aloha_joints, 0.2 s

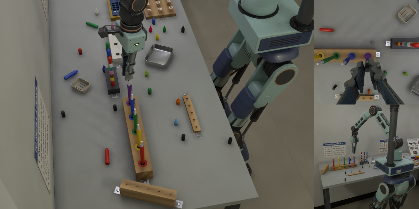R joints -22 35 -3 92 1 46 6, 564 186 987, 12 2 -99, 22 -98 0, 13. Torso joints 398. Base. Camera 696 1126 1921, -16 -63 -76, -97 24 0
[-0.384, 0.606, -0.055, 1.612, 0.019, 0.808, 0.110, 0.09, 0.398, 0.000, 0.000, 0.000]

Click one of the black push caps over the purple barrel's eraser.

[-0.383, 0.620, -0.054, 1.622, 0.019, 0.786, 0.109, 0.00, 0.398, 0.000, 0.000, 0.000]
